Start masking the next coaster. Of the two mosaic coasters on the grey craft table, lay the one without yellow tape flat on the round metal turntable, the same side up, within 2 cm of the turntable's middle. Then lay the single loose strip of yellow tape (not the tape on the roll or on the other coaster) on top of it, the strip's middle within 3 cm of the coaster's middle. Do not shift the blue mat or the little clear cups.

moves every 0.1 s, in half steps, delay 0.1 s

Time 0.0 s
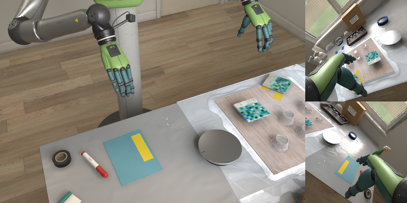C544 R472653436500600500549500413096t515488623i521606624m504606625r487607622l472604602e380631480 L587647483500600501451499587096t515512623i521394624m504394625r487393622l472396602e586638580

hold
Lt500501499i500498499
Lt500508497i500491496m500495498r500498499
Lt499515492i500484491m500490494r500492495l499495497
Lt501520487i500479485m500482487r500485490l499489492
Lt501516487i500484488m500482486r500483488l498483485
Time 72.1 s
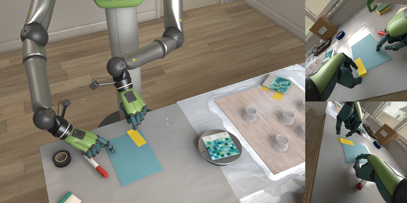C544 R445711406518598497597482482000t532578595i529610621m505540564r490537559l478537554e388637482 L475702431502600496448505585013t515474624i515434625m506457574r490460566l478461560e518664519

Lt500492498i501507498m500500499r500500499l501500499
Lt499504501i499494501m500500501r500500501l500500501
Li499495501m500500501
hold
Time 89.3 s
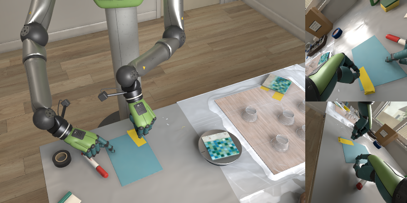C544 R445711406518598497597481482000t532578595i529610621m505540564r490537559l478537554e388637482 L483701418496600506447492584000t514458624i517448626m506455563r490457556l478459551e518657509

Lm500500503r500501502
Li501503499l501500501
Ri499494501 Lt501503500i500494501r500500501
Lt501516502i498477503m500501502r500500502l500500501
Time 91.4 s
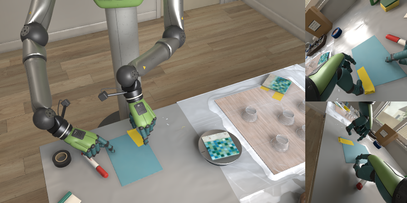C544 R445711406518598497597482482000t532578595i529610621m505540564r490537559l478537554e388637482 L483701418495600507447492584035t516485609i515413623m506457575r490460566l479461560e518657509

Lt501489499i501509491
Lt501490500i501510498
Lt501494500i502512500
Li501507500
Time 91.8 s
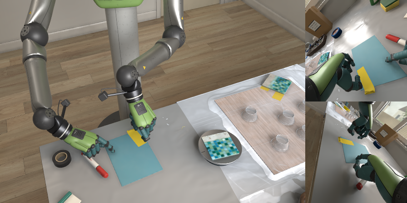C544 R445711406518598497597482482000t532578595i529610621m505540564r490537559l478537554e388637482 L483701418495600507446492584015t517473607i517427608m506457575r490460566l479461560e518657509

Lt500498500i500505500
Lt499504499i500503499m500500499
Lt499505500i500501500m499500500
Lt500499500i500501500
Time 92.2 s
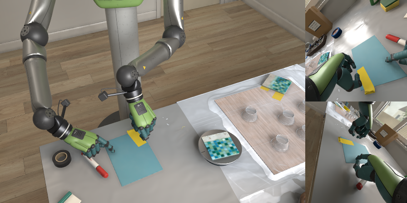C544 R445711406518598497597482482000t532578595i529610621m505540564r490537559l478537554e388637482 L483701418495600507446492584008t517470607i518436608m506457574r490460566l479461560e518657509

Lt501494498i501506498m500500499r500500499l500499499
Lt501500500i500501500m501500500
Lt500499500i500502500r499500500
Li500498501r500500501l500500501
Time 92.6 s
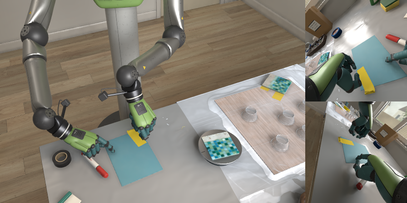C544 R445711406518598497597482482000t532578595i529610621m505540564r490537559l478537554e388637482 L483701418495600507446492584007t518470606i518439607m507457574r490460565l479461559e518657509

L500506500
Ri499494502 L500514500i500499500
L500518500
L498518499
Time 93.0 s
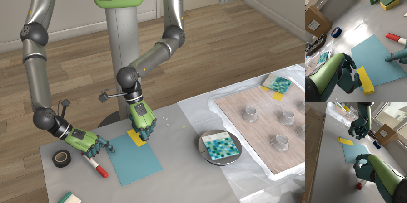C544 R445711406518598497597482482000t532578595i529610621m505540564r490537559l478537554e388637482 L483703418495600507446492584006t517468606i518438608m507457574r490460566l479461560e517657509

L498518499
L501518498
L501518498
L500516500
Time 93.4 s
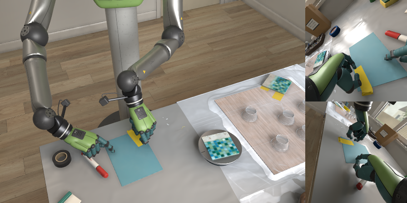C544 R445711406518598497597482482000t532578595i529610621m505540564r490537559l478537554e388637482 L483707418495600507447492584006t517468606i518438608m507457574r490460566l479461560e517658509

L500516500
L500514500
L500510500
hold
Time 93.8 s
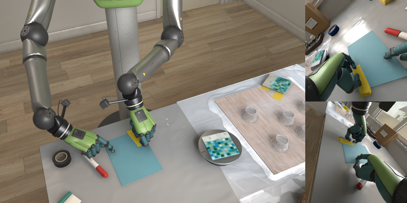C544 R445711406518598497597482482000t532578595i529610621m505540564r490537559l478537554e388637482 L483710418495600507447492584006t517468606i518438608m507457574r490460566l479461560e516658510

hold
hold
L500506500
L500512500
L500512500
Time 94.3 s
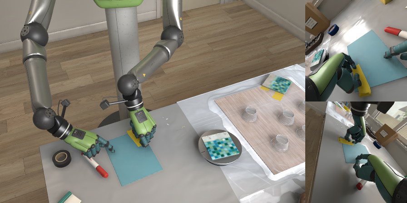C544 R445711406518598497597482482000t532578595i529610621m505540564r490537559l478537554e388637482 L483711418495600507446492584006t517468606i518438608m507457574r490460566l479461560e516658510

Ri499495502 L500508500
L499508502
L497508505i499499502
L495506506i499498502
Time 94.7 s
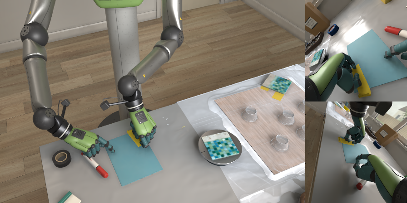C544 R445711406518598497597482482000t532578595i529610621m505540564r490537559l478537554e388637482 L483712418495600506446492584006t517468606i518438606m507457574r490460566l479461560e516658510

L496508507
Ri500495502 L496508507m499500500
L496508507
Li500501501
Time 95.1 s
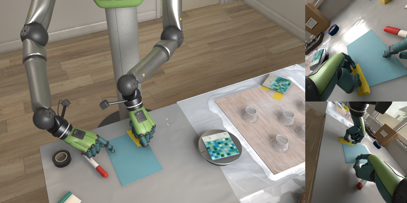C544 R445711406518598497597482482000t532578595i529610621m505540564r490537559l478537554e388637482 L482712419495600506446493584007t517468606i518436608m506457574r490460566l479461560e516659511

L496510507
L496510507i500502501
L496510507
L496510507i500503501
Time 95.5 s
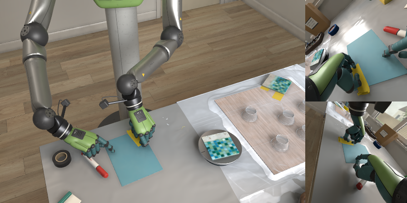C544 R445711406518598497597481482000t532578595i529610622m505540564r490537559l478537554e388637482 L482711419496600506446493584007t517469606i517435608m506457574r490460566l479461560e516659511

L496510509i500504501
L496510509
L496512509e504500500
L496512509i500505499
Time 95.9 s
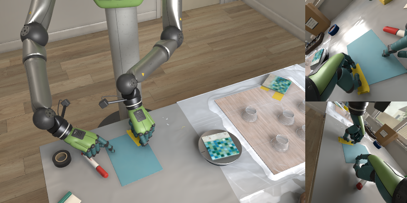C544 R445711406518598497597481482000t532578595i529610622m505540564r490537559l478537554e388637482 L482711420496600506446493584007t517469606i517435609m506457574r490460566l479461560e516659511

L496512509i501505499
L496512509i501506499
L495510511
hold
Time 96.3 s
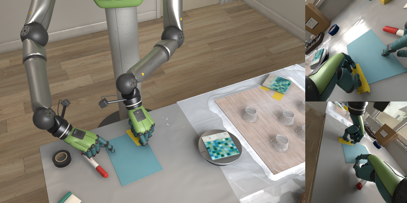C544 R445711406518598497597481482000t532578595i529610622m505540564r490537559l478537554e388637482 L481711420496600506446493584007t517469606i518436609m506457574r490460566l479461560e517659511

L496512509
L496510509i500505499
hold
Ri499495501 L496510509
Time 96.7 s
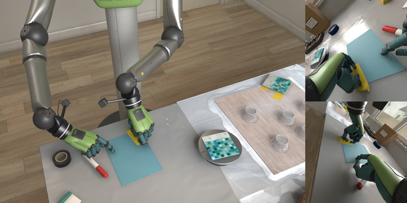C544 R445711406518598497597481482000t532578595i529610622m505540564r490537559l478537554e388637482 L481711421495600506446493584006t517468606i518438608m506457574r490460566l479461560e517659512

L496510509
L496510509
Ri499495502 L496510509i500504498
Ri499494502 L495510511
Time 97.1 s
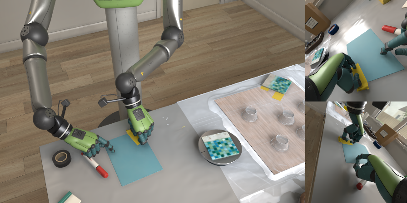C544 R445711406518598497597482482000t532578595i529610621m505540564r490537559l478537554e388637482 L481711421495600506446493584006t517468606i518438608m506457574r490460566l479461560e516659512

hold
L496510509
L496510509
L495508511
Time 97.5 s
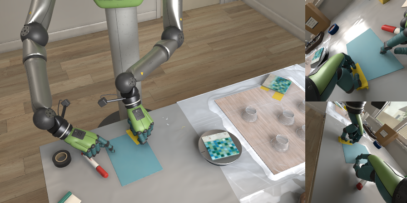C544 R445711406518598497597482482000t532578595i529609621m505540564r490537559l478537554e388637482 L480712422496600506446493584006t517468606i518437607m506457574r490460566l479461560e516660512

hold
L494508508i500503500
hold
hold
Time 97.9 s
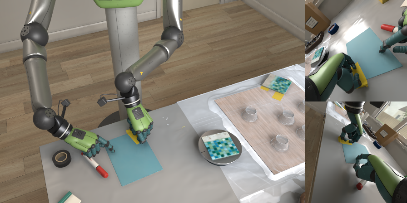C544 R445711406518598497597482482000t532578595i529609621m505540564r490537559l478537554e388637482 L480712423496600506446493584005t517468606i518439607m506457574r490460566l479461560e516660513

Ri499494503 Li500502500
L497508505
Li500501501
Ri499494502 L498506504
Ri499495502 L498498504
L498488504501502498500t500503500i499498501
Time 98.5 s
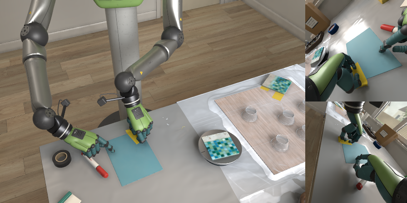C544 R445711406518598497597481482000t532578595i529609622m505540564r490537559l478537554e388637482 L480712423495600506446492584005t517468606i518439607m506457574r490460566l479461560e516660513

Ri499495501 L497472505496502496500t500507500i499492500
L494462508491502496500
L487474522489502495500
L479488534488500492500
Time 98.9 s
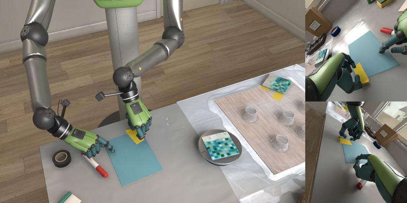C544 R445711406518598497597481482000t532578595i528610621m505540564r490537559l478537554e388637482 L479706425498600502447498585015t517475606i517432608m506457574r490460566l479461560e518662515

L481498533492500494500
Ri500495502 L487500522
L495502511498500499500
L496500503
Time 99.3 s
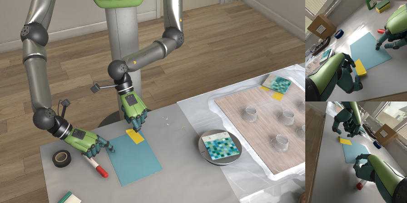C544 R445711406518598497597482482000t532578595i529610621m505540564r490537559l478537554e388637482 L475705431502600497448504585016t517475606i517431608m506457574r490460566l479461560e517664519

hold
hold
L501500498501546498500t499506500i499495499e553496502
L501500498502592496500t498508501i499492500e600490501
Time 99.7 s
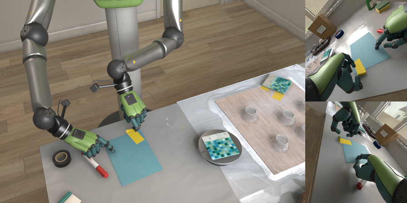C544 R445711406518598497597482482000t532578595i529610621m505540564r490537559l478537554e388637482 L475705431502600496448504585016t517475606i517431608m506457574r490460566l479461560e517664519

L502500501504608496500t499507501i499493500e612478495
R497508501 L497500501504608497500e603462482
L500500500501606498500t500501500
L503498499503602499500
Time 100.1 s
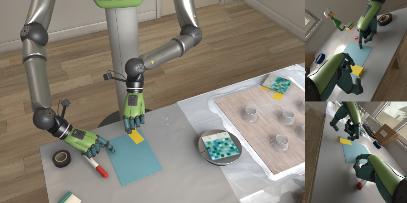C544 R445711406518598497597482482000t532578595i529610621m505540564r490537559l478537554e388637482 L475705431503600497520502598028t516483607i516423608m506457574r490460566l479461560e539659517

L503498499503596499500
L501498498503590499500
L499502497504574502500
Ri499495502 L491508496503540508500
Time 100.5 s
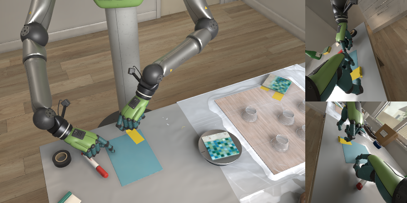C544 R445711406518598497597482482000t532578595i529610621m505540564r490537559l478537554e388637482 L475705431503600497580499559028t516483607i516423608m506457574r490460566l479461560e550647508

L487516498504510511500
L493518501
L498514499502500501500
hold
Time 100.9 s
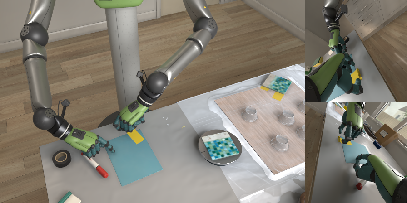C544 R445711406518598497597482482000t532578595i529610621m505540564r490537559l478537554e388637482 L473708431498600499589502545028t516483607i516423608m506457574r490460566l479461560e548646505

L501502498
hold
hold
L501510503
L499518506
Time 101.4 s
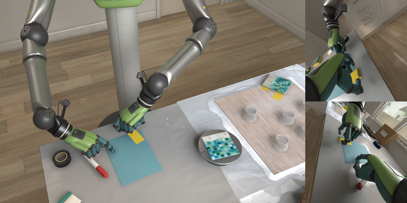C544 R445711406518598497597481482000t532578595i529610621m505540564r490537559l478537554e388637482 L473709431498600499590502545028t516483607i516423608m506457574r490460566l479461560e547646505

L498518504
L499514502
L500508500
hold
